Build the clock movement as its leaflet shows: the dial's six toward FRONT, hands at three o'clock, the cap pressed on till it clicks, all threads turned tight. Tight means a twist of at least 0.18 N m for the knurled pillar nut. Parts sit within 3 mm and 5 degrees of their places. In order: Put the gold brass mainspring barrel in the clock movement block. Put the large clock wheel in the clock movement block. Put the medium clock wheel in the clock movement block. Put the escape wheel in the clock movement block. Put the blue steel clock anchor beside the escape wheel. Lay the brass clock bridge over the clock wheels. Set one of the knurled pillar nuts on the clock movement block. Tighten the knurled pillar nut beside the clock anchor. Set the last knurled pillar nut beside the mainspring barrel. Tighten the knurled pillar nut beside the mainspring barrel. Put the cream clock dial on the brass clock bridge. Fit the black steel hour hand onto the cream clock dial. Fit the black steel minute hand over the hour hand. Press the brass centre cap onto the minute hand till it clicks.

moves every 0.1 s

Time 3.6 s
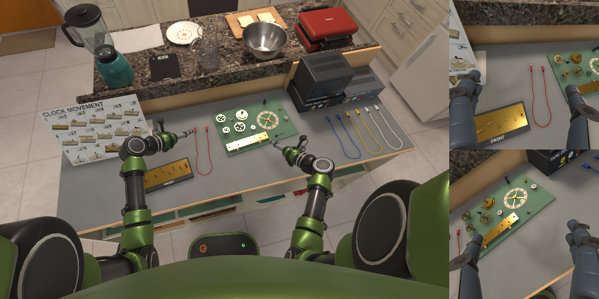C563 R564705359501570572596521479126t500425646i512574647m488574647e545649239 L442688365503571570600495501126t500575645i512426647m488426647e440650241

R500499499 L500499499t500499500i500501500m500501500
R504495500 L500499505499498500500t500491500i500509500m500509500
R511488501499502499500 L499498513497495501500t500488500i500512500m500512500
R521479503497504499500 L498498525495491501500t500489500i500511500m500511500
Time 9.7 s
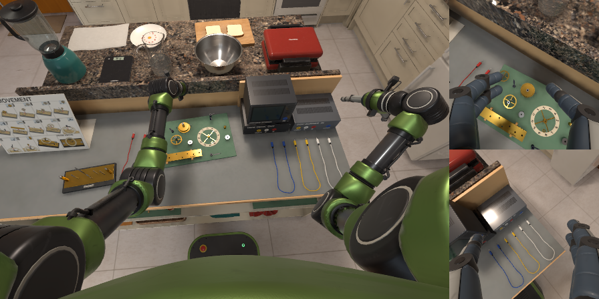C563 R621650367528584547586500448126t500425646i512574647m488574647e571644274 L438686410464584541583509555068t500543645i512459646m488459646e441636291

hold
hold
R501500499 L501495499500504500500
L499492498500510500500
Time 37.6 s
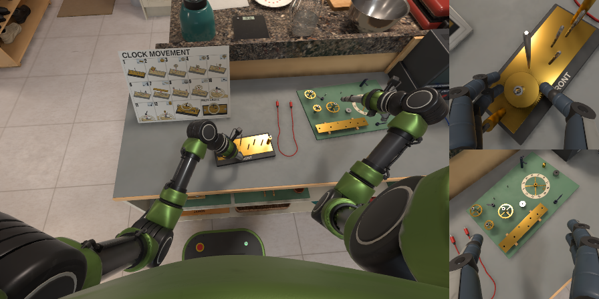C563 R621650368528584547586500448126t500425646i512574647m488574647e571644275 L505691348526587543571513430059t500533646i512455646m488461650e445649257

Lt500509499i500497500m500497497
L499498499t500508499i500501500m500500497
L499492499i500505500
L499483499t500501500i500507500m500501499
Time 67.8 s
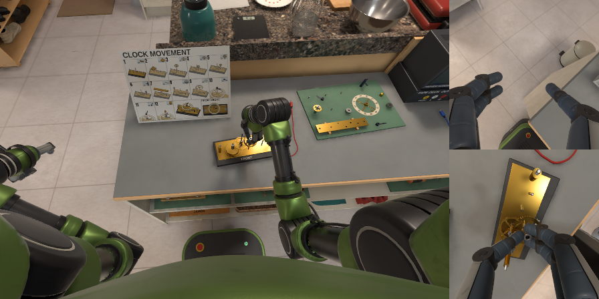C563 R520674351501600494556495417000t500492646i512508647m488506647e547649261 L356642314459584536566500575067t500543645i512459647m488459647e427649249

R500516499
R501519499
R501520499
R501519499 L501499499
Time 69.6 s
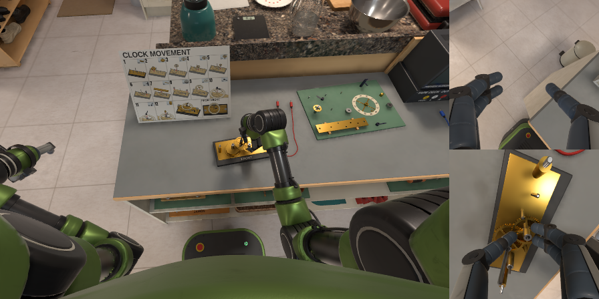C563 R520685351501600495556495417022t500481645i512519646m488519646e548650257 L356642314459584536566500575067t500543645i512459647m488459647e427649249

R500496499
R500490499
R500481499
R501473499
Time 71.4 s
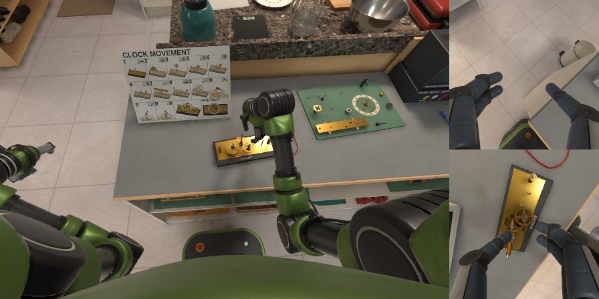C563 R520665351501600495556495417037t500472648i512527649m488527649e547649265 L356642314459584536566500575067t500543645i512459647m488459647e427649249

Rt500460497i500541496m500538497
Rt500473495m500528495
hold
hold
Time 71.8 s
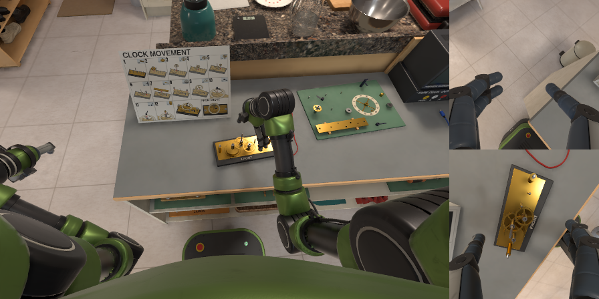C563 R520665351501600495556495417126t500427646i512572647m488572647e547649265 L356642314459584536566500575067t500543645i512459647m488459647e427649249

hold
R504496501504502500500t500508500i500492500m500491500
R509494503508504500500t500512500i500488500m500488500
R521496510513507501500i500489500m500488500
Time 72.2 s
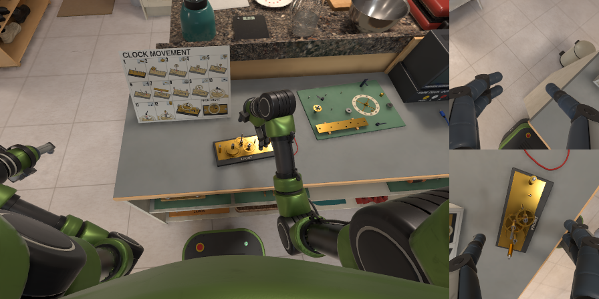C563 R521664351501600498555497416123t500429646i512569647m488569647e547649263 L356642314459584536566500575067t500543645i512459647m488459647e427649249

R534500517515508501500t500510499i500489499m500489499
R547506524516509501500t500510500i500489500m500489500
R555510529516509501500t500511500i500489500m500488500
R559513531515509500500t500511500i500488500m500488500
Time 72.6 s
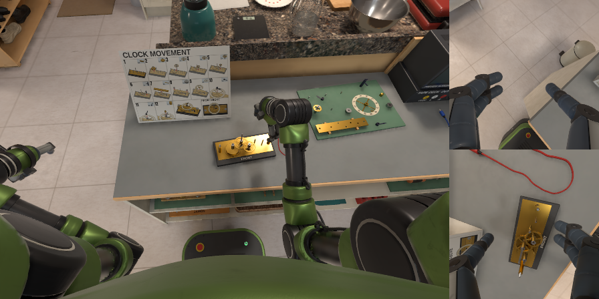C563 R536665360500599517545515412092t500444646i512553647m488553647e549650257 L356642314459584536566500575067t500543645i512459647m488459647e427649249

R560514533513509500500t500511499i500488496m500488495
R560515533509510500500t500511495i500488492m500488491
R561515534506510500500t500512490i500487486m500488486
R561515534503510500500t500512485i500495493m500495493
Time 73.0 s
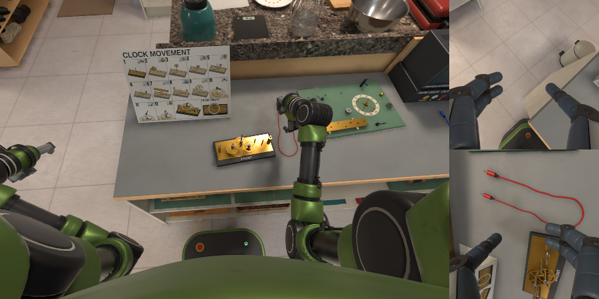C563 R557670372503596529534526410061t500458642i512537639m488536638e551650259 L356642314459584536566500575067t500543645i512459647m488459647e427649249

R561514535500510501500t500504493i500496493m500496493
R561514535496509501500t500504493i500499496
R560514535493509502500t500501501i500498498m500498498
R559514535490509502500t500502497i500499498m500500499
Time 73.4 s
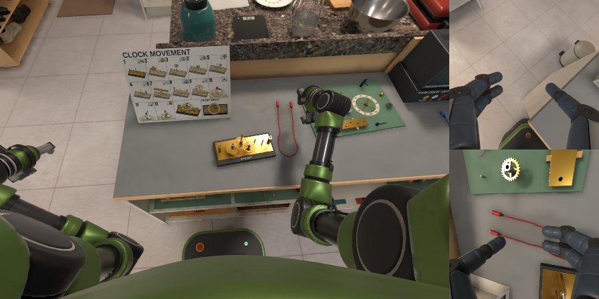C563 R579676385504597525523523406050t500466632i512533632m488532632e557647274 L356642314459584536566500575067t500543645i512459647m488459647e427649249

R557514534488510502500
R550513530487509503500i500500499
R542513525487509503500
R528513517488507503500
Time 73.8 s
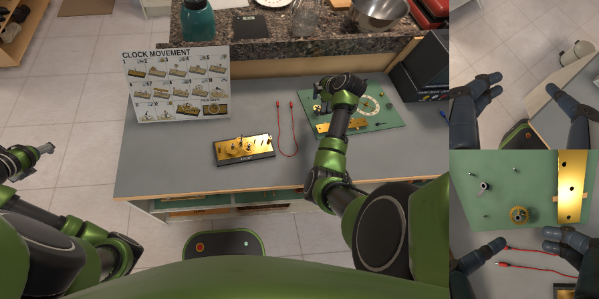C563 R595681394502599511513511401049t500466630i512532631m488533632e567638293 L356642314459584536566500575067t500543645i512459647m488459647e427649249

R517511510490506502500
R507507504
hold
hold
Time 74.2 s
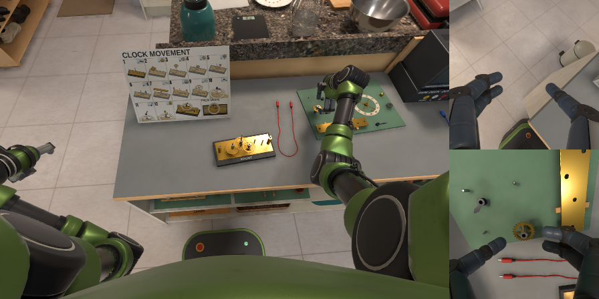C563 R601685398500600500507500400049t500466630i512533631m488533632e570633300 L356642313459584536566500575067t500543645i512459647m488459647e427649248

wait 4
R499499499
hold
hold
hold
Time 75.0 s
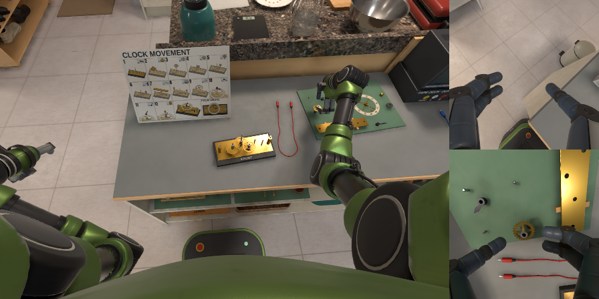C563 R601685398500600500507500400049t500466630i512533631m488533632e570633300 L356642314459584536566500575067t500543645i512459647m488459647e427649249

R499504499
R499508499
R499512499
R500513499
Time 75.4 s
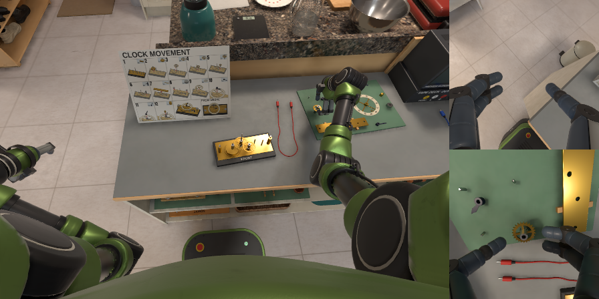C563 R601687398500600500507500400049t500466630i512533631m488533632e570633300 L356642314459584536566500575067t500543645i512459647m488459647e427649249

R500512499
R500509499
R500505499
hold
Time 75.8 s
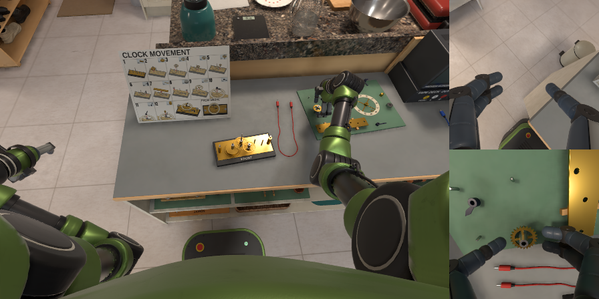C563 R601691398500600500507500400049t500466630i512533631m488533632e570633300 L356642314459584536566500575067t500543645i512459647m488459647e427649249

hold
hold
Rt500504499i500496499m500496499
Rt500505499i500495499m500495499
hold
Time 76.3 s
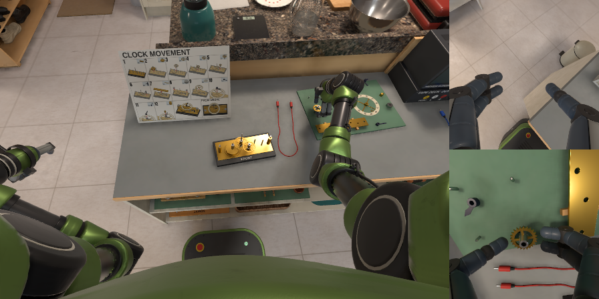C563 R601691398500600500507500400044t500469629i512530631m488530631e570633300 L356642314459584536566500575067t500543645i512459647m488459647e427649249

Rt500505500i500495500m500495500
Rt500505500i500495500m500495500
Rt500505500i500495500m500495500
Rt500505500i500495500m500495500
